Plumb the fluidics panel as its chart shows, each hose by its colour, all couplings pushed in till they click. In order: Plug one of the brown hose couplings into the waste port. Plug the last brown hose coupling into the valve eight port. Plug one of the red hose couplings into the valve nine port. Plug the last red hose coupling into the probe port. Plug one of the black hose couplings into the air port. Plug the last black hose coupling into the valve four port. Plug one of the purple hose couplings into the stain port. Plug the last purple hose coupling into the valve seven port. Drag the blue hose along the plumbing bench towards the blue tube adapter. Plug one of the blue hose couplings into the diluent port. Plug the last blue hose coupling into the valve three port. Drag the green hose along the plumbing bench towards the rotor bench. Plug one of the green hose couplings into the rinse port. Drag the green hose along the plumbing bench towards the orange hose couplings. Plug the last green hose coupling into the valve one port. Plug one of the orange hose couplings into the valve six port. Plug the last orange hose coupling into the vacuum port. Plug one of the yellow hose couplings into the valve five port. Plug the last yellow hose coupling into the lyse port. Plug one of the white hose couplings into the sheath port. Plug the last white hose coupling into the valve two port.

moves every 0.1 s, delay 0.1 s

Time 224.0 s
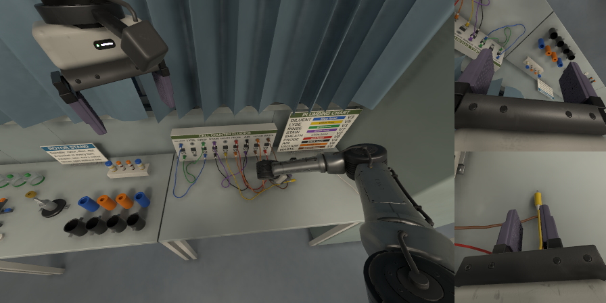C547 R579663359577559525531500405027e611595326 L465535301500600500425500434094e442506225

R511507501
hold
hold
hold
hold
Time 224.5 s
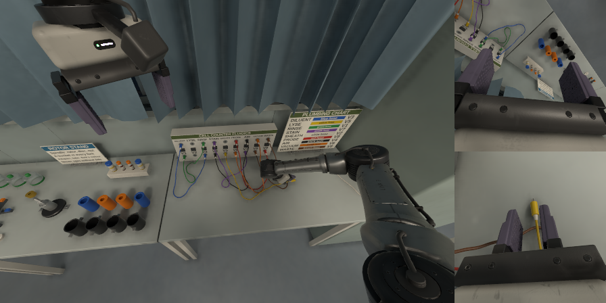C547 R582665360578559522527500404027e611595325 L465535301500600500425500434094e442506225

R507509501501499499500
R515518502501498498500
R517522501501498498500
R514520502501498499500
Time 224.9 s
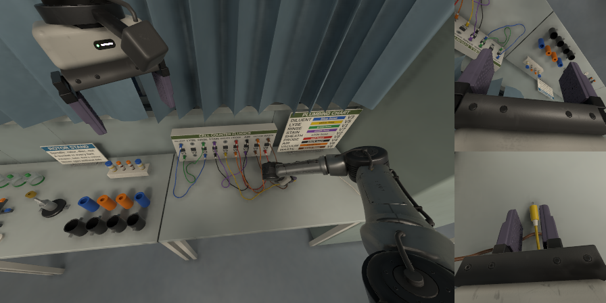C547 R587671360579557524529500404027e612597324 L465535301500600500425500434094e442506225

R510518502
R507515502
R504509501
hold
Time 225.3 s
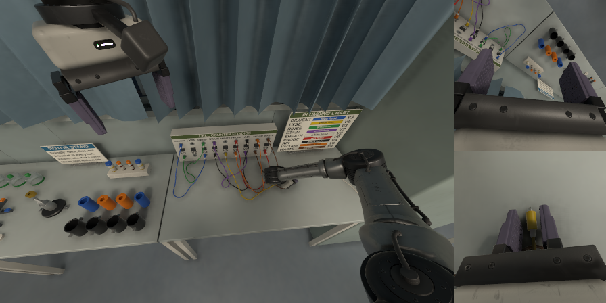C547 R590677361579556525530501405027e611599324 L465535301500600500425500434094e442506225

hold
R500501500500500500473
hold
hold
hold
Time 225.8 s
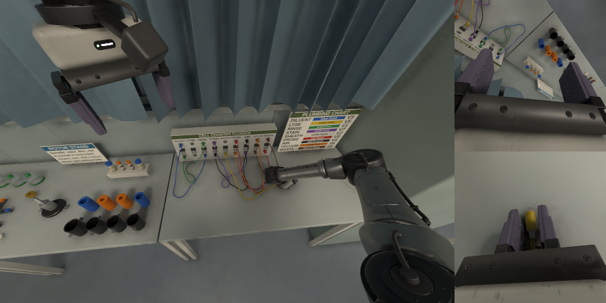C547 R590677361579556525530500405014e611599324 L465535301500600500425500434094e442506225

hold
hold
R499494499
R498481499500499500500
